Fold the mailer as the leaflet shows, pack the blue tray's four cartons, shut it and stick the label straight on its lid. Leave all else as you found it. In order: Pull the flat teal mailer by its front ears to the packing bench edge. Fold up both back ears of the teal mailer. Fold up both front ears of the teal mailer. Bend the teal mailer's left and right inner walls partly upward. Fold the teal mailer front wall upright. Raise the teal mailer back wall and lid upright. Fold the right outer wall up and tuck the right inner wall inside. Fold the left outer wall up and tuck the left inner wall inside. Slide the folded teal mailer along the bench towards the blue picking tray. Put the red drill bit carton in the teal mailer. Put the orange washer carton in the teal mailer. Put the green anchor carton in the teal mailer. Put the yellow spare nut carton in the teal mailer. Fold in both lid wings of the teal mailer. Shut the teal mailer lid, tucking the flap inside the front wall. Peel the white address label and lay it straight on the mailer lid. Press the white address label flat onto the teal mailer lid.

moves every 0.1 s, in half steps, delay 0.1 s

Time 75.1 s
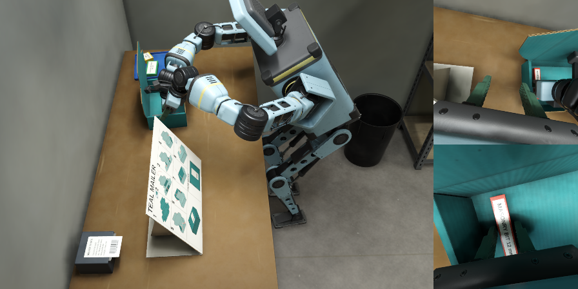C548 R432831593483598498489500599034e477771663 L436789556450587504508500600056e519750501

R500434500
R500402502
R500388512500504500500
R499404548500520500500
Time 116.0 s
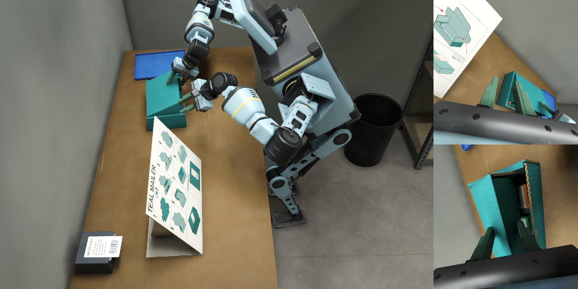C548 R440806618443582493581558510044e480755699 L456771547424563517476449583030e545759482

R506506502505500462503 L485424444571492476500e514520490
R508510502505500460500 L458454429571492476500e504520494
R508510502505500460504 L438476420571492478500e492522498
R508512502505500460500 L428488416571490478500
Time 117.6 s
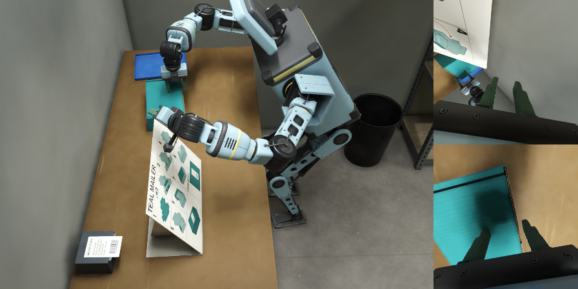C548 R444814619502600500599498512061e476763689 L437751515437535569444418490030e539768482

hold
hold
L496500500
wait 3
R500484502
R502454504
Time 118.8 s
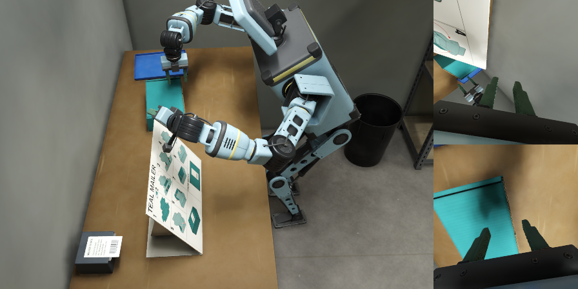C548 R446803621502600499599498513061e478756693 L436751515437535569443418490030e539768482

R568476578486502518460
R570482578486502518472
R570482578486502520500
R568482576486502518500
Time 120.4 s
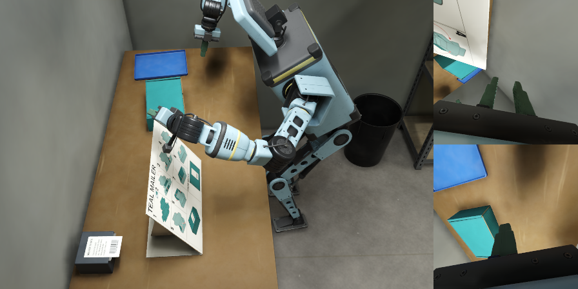C548 R474790650476595480596526507000e499757736 L437751514437535569443418491030e539768481

B500514498
B500516497
B501518497
B501521497
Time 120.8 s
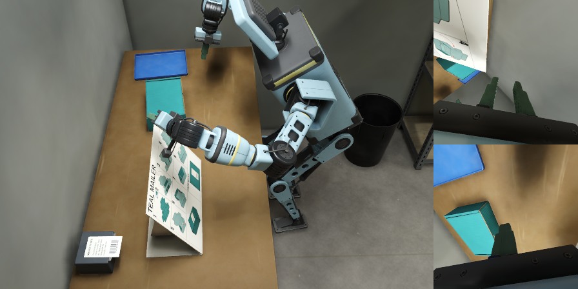C548 R474790645476595480596526507000e501757731 L437751509438535570443418491030e539768475

B501523496
B500525496
B500527496
R502500500 B501529496
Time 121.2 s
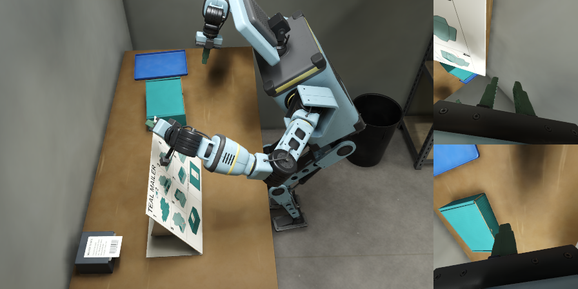C548 R476790636476595481597526506000e503757722 L436751500438535570443418492030e538768466

B501530495
B501532495
B501533495
B501535495
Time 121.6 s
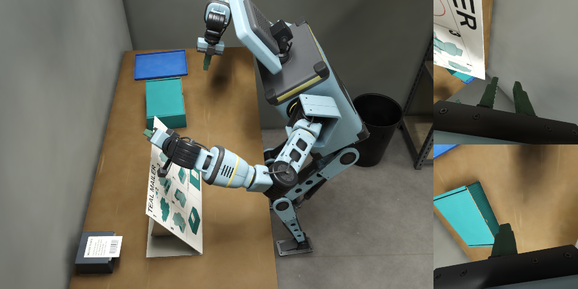C548 R477790624476595481597526504000e505757710 L436751489439535571443418492030e537768454

B501537494
B501537494
B501538494
B501539494
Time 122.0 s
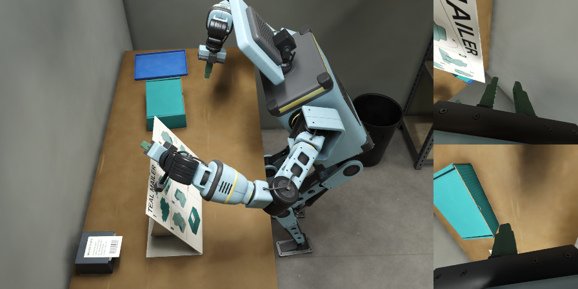C548 R479790610475595481597526502000e508757696 L435751476441535572443418493030e536768439

B501540494
B502540494
B502541493
B501541493
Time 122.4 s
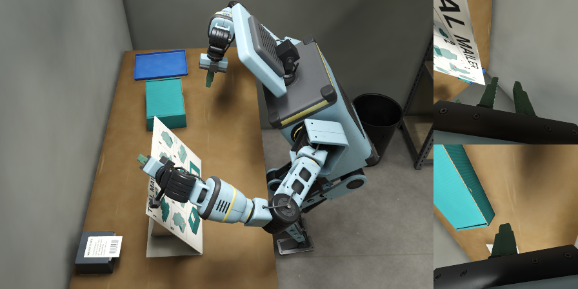C548 R480790595475595482597526501000e511757681 L434751461442535573443418494030e534768423

B501541494
B501540494
B501540494
B501540494
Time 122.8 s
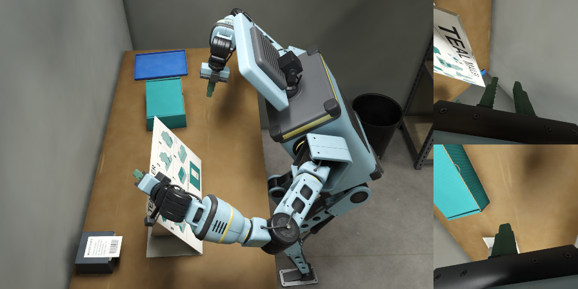C548 R481790582475595482597526499000e514757665 L433751449443535574443418495030e532768407

B501539494
B501538494
B501537494
B501536494
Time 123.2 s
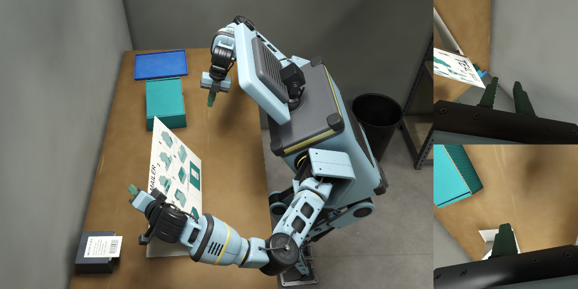C548 R482790565474595483597526497000e516757649 L431751433445535575443418496030e529768391

B501535494
B501534495
B501532495
B501530495
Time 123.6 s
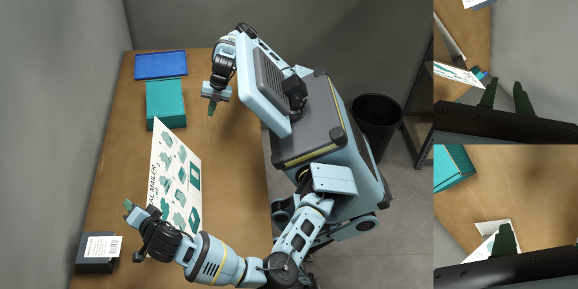C548 R482790552474595483597526496000e518757635 L429751420446535576443418497030e527768377

B501528496
B501526496
B501525496
B500522496
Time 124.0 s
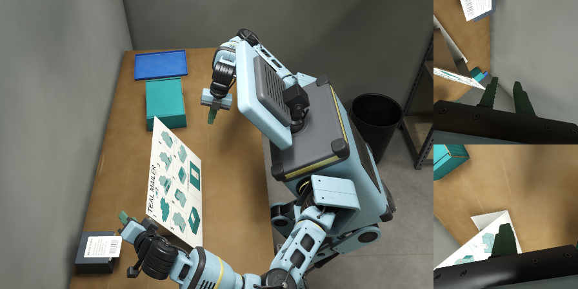C548 R482790541474595484596526494000e519757624 L427751411447535577443418498030e525768365

B500520497
B501518498
B501516498
B500513498
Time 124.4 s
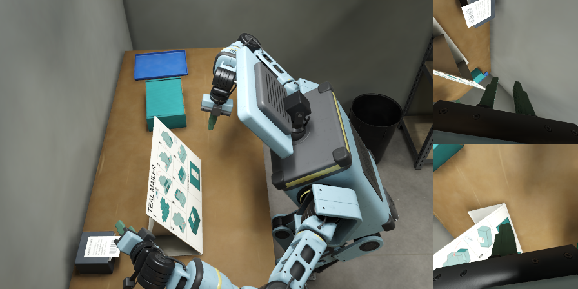C548 R482790534474595484596526493000e520757615 L426751404448535578443418499030e523768357

B500510498
B500508498
B500506499
hold
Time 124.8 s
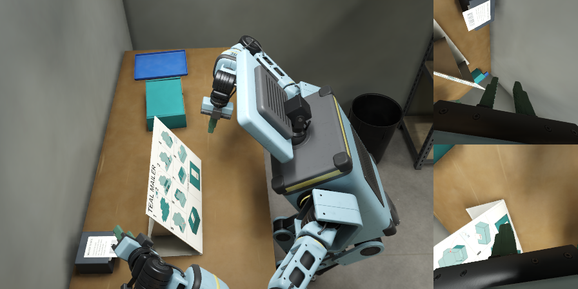C548 R483790530473595484596526493000e521757611 L426751401448535578443418499030e522768352

hold
hold
L498528504
L494560504
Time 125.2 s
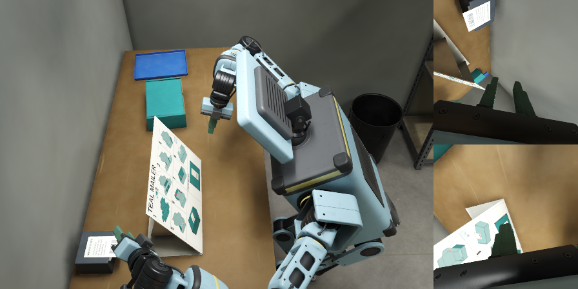C548 R483790530474595484596526493000e521757610 L426751400448535578443418499030e522768352

L492588506
L492604508
L492612510500502500500
L492612510e506536494
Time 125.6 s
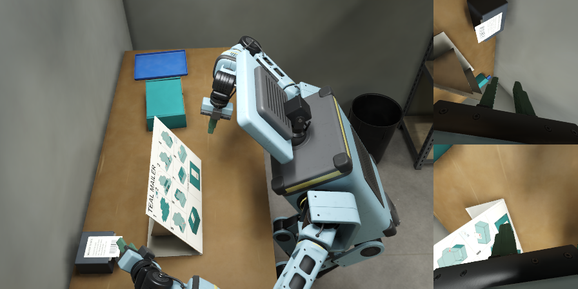C548 R483790530474595484596526493000e521757610 L424771402448535578443418499030e524775349

L490614510e506532496
L488612514e496534502
L479604527e482536512
L471590543e467534521
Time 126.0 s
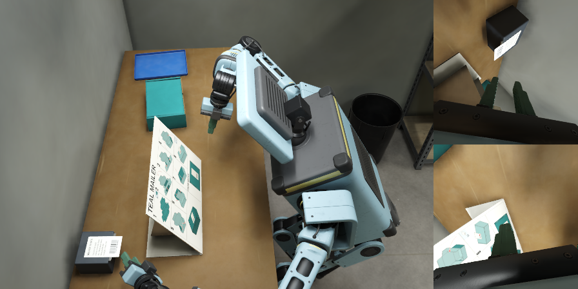C548 R483790530473595484596526493000e521757610 L421795405449535578443418500030e525783349

L469564549e465520523
L473536543e465514523
L483512526
hold
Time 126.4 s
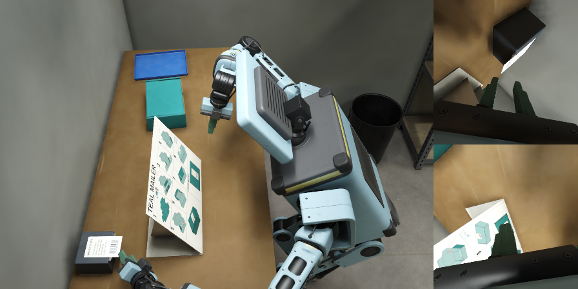C548 R482790530474595484596526493000e521757610 L415807414449535579443418500030e519788353

hold
hold
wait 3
L500498498
hold
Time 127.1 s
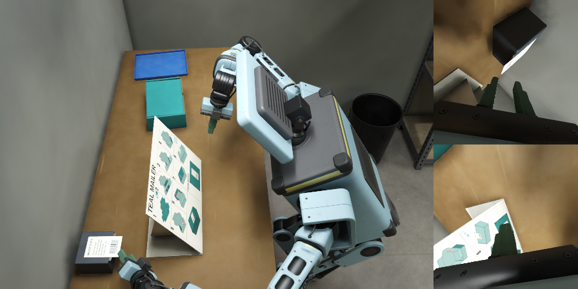C548 R482790530474595484596526493000e521757610 L415807414449535578443418500030e518788354

hold
hold
L485514532500502500500
L469528559
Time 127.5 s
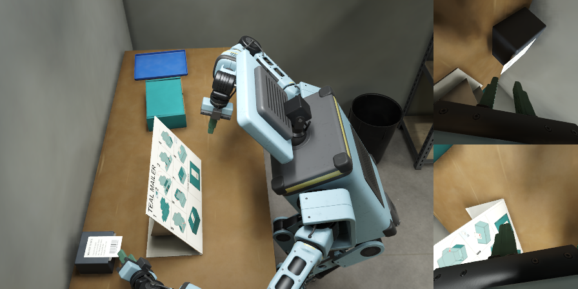C548 R483790530474595484596526493000e521757610 L415807414449535578443418500030e518788354

L464530565
L469520549
L481508526500500500500
L490498508500500500470
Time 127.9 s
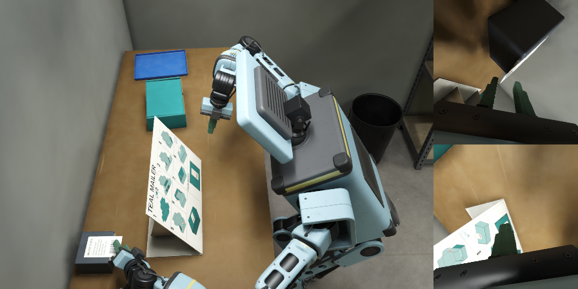C548 R482790530474595484596526493000e521757610 L408812427450535579443418500030e510791361

L496492500
L498494500
L500498500
hold
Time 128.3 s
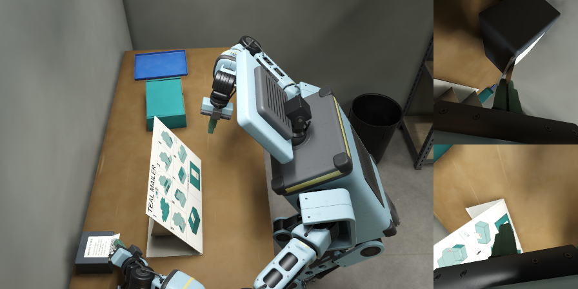C548 R483790530473595484596526493000e521757610 L406810427449534579444417500000e508791362

hold
hold
hold
L500496498
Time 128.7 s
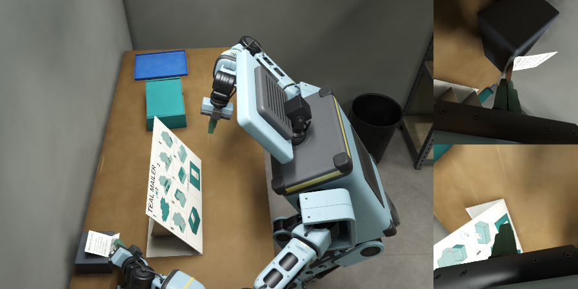C548 R483790530474595484596526493000e521757610 L406810427449534579445417500000e508791362

L494478498
L482444500
L476418501e474452519
L476392503
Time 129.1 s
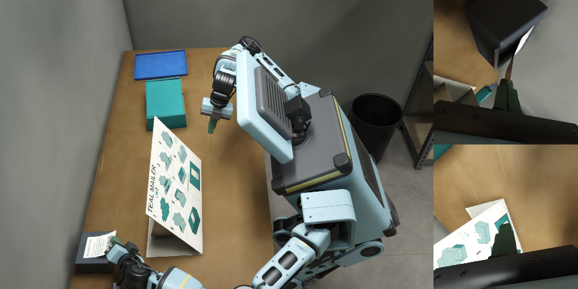C548 R482790529474595484596526493000e521757610 L405805427450535579443418500000e507788364

L482376502
L498368500
L514368498
L522366501500502500500
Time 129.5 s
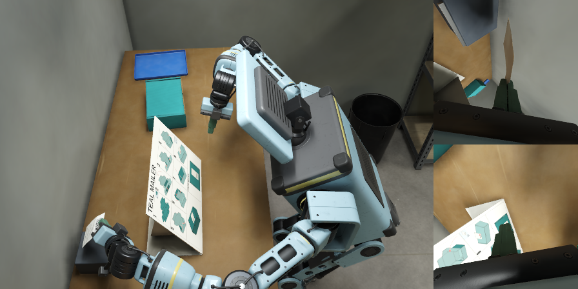C548 R482790530474595484596526493000e521757610 L402776427450535579443418500000e503775368

L522372501e500434514
L518390500e504440514
L514416500
L508456500
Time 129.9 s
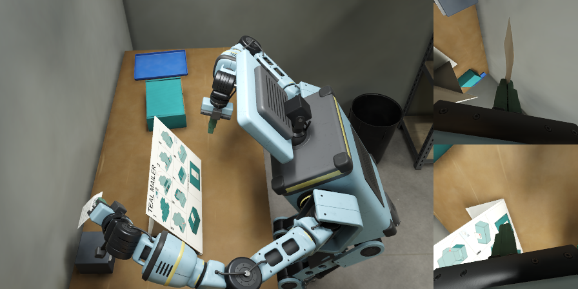C548 R483790530474595484596526493000e521756610 L406750427450536579443418501000e503762370

L502484500
hold
hold
L500500500
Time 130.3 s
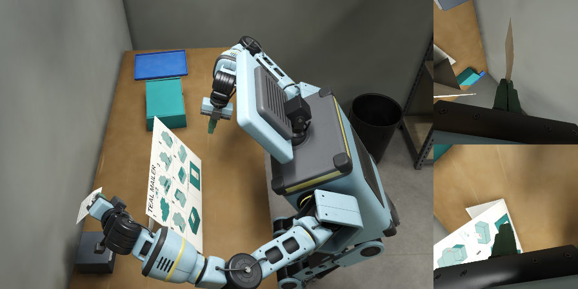C548 R482790530474595484596526493000e521757610 L407747427450536579443418501000e503759371

hold
hold
B500498500
B500495500
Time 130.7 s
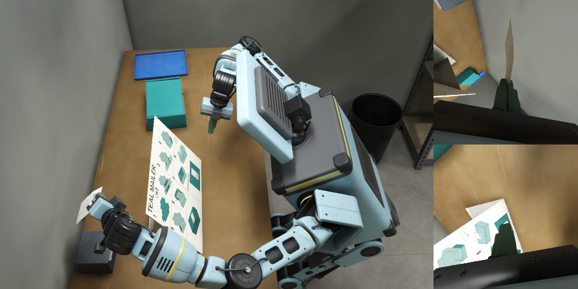C548 R482790530474595484596526493000e521757610 L407746427450535579443418501000e503759371

B500491500
B501489500
B501486500
B501484500
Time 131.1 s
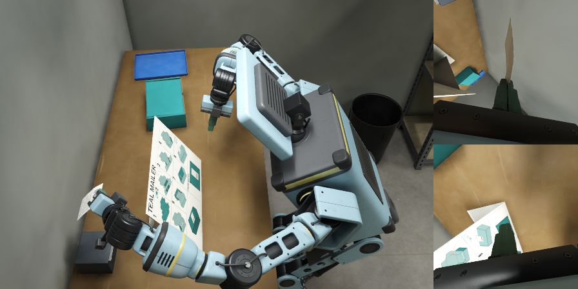C548 R482790534473595484596526493000e521757614 L407746431450535579443418501000e503759374

B501481500
B501478500
B501476500
B501474500
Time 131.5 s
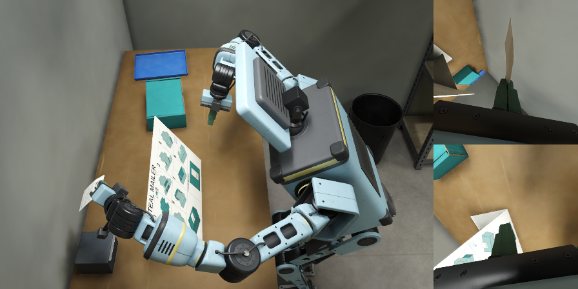C548 R482790541474595484596526493000e520757622 L406746438450535579443418501000e503759383

B501472500
B501470500
B501468500
B501467500
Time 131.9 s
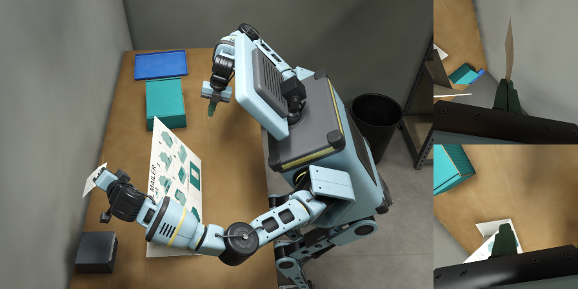C548 R482790554474595484596526493000e520757634 L406746452450535579443418501000e503759394

B501465500
B502463500
B502462500
B502462500
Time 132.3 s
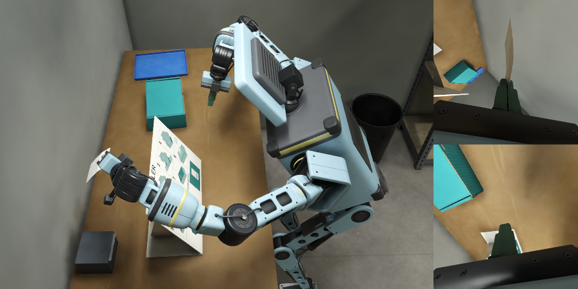C548 R482790570473595484596526493000e520757649 L406746467450535579443418501000e503759410

B501461500
B501460500
B502460500
B502460500
